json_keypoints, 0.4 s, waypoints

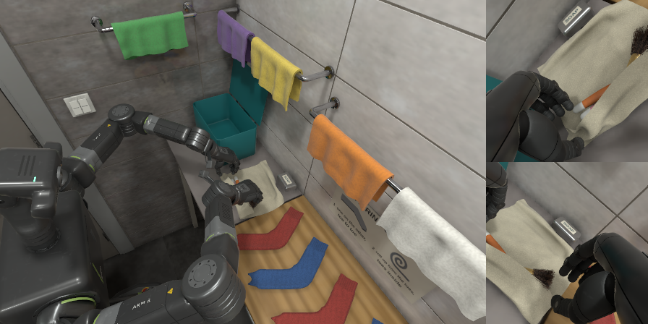R 576 44 942, 14 14 -98, 96 24 17, 26, tips 15 26 125, 21 67 125, 4 67 125, -13 67 121, -28 70 109. L 579 218 905, -5 6 -100, -99 13 5, 37, tips 15 -21 124, 21 -73 125, 4 -73 125, -13 -73 122, -28 -76 109. Base. Camera 310 -476 1755, 30 61 -73, 90 -44 0
{"right": {"points": [559.5, 27.3, 1059.5, 554.2, 38.6, 937.9, 598.1, 49.5, 945.7], "thumb": [15.4, 26.1, 124.5], "index": [20.7, 67.2, 125.3], "middle": [4.1, 66.9, 125.1], "ring": [-12.9, 67.1, 121.2], "little": [-27.6, 69.7, 109.4]}, "left": {"points": [584.2, 211.6, 1024.2, 550.5, 222.1, 906.0, 607.0, 214.5, 903.0], "thumb": [14.8, -20.9, 124.3], "index": [21.0, -73.1, 125.2], "middle": [4.0, -72.9, 125.1], "ring": [-13.0, -73.1, 121.8], "little": [-27.9, -75.9, 109.1]}, "base": [0.0, 0.0, 0.000]}

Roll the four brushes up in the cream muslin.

{"right": {"points": [559.7, 27.0, 1059.2, 554.4, 38.3, 937.7, 598.3, 49.2, 945.4], "thumb": [15.4, 26.2, 124.5], "index": [20.7, 67.1, 125.3], "ring": [-12.8, 66.6, 121.2], "little": [-27.5, 69.8, 109.4]}, "left": {"points": [586.8, 207.8, 991.0, 551.2, 219.1, 873.5, 607.6, 211.9, 869.5], "thumb": [14.9, -20.9, 124.3], "index": [21.0, -73.5, 125.2], "ring": [-13.0, -73.2, 121.7], "little": [-27.9, -76.1, 109.1]}}
